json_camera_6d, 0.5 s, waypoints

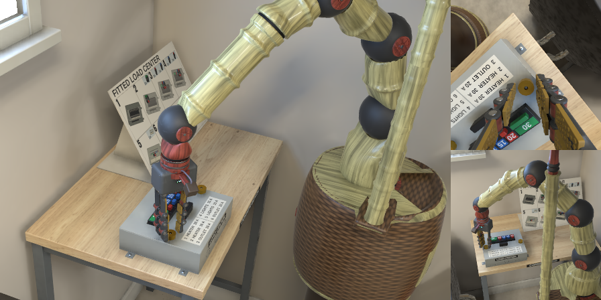R -127 181 1329, -10 84 53, -84 22 -50, 32. Camera 975, 10 -84 -53
{"arm": {"position": [-0.127, 0.181, 1.329], "rotation": [0.538, 0.495, -0.682, -0.837, 0.220, -0.501], "gripper": 0.032}}

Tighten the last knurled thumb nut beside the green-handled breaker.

{"arm": {"position": [-0.127, 0.180, 1.329], "rotation": [0.982, -0.010, 0.191, 0.166, 0.540, -0.825], "gripper": 0.032}}
